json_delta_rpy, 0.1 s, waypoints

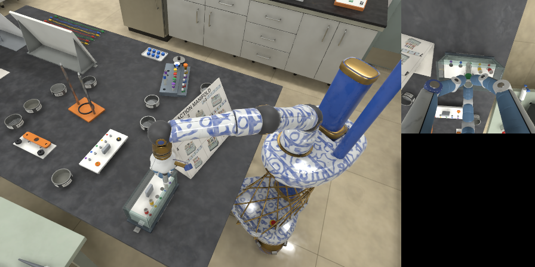R 659 -112 1062, 1 0 -100, 99 12 1, 10, tips 0 -13 146, 11 7 146, -11 6 146. Base. Camera 850 349 1924, -37 -51 -78, -83 56 4

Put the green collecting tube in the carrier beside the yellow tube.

{"arm": {"position": {"x": -0.3, "y": 0.0, "z": -0.5}, "grip": 0.00, "thumb": {"thumb_x": 2.0, "thumb_y": 12.0, "thumb_z": -6.0}, "index": {"index_x": -17.8, "index_y": -9.6, "index_z": -11.7}, "middle": {"middle_x": 14.0, "middle_y": -7.0, "middle_z": -8.0}}, "base": {"forward": 16.4, "left": -0.2, "turn_left": 0.0}}
